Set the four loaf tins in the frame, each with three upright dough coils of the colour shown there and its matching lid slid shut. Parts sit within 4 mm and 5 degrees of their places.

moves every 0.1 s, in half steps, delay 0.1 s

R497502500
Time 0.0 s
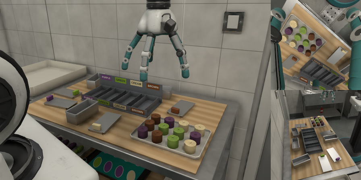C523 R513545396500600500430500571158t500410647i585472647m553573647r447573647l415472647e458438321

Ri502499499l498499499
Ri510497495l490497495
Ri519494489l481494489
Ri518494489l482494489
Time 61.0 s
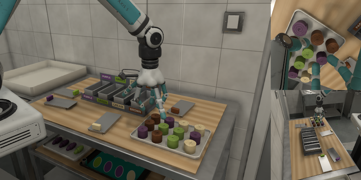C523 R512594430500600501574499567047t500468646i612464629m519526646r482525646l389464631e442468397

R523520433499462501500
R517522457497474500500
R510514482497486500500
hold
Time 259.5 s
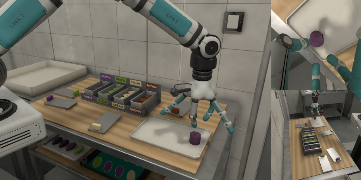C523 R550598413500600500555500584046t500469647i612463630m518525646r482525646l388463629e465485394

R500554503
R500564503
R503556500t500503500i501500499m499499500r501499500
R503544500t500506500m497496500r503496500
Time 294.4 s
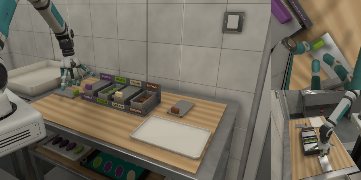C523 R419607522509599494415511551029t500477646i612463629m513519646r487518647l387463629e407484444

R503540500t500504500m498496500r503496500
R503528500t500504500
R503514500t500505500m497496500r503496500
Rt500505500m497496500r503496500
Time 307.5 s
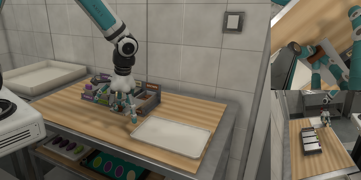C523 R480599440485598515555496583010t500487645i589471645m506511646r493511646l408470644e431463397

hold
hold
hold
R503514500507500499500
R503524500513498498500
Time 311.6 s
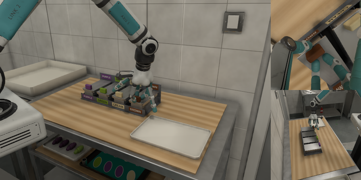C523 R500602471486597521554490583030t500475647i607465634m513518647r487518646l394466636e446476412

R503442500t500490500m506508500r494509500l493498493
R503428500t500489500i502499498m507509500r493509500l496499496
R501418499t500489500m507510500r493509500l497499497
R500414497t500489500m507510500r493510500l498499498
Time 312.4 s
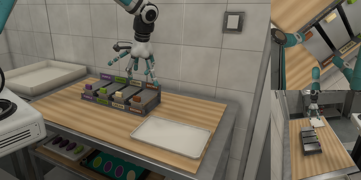C523 R499572469486597521554490583073t500455647i612463629m526536647r474536646l390464632e434465403

R496496487
hold
hold
hold
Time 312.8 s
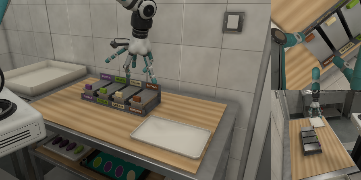C523 R497570466486597521554490583073t500455647i612463629m526536647r474536646l389464631e433465402

hold
hold
hold
hold
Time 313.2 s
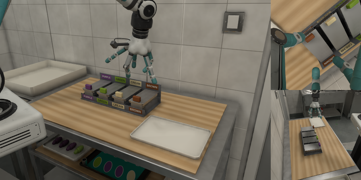C523 R497570466486597521554490583073t500455647i612463629m526536647r474536646l389464631e433465402

hold
hold
hold
hold
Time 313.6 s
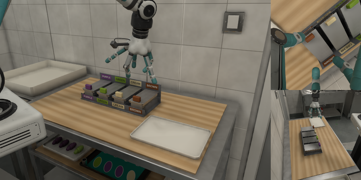C523 R497570466486597521554490583073t500455647i612463629m526536647r474536646l389464631e433465402

done
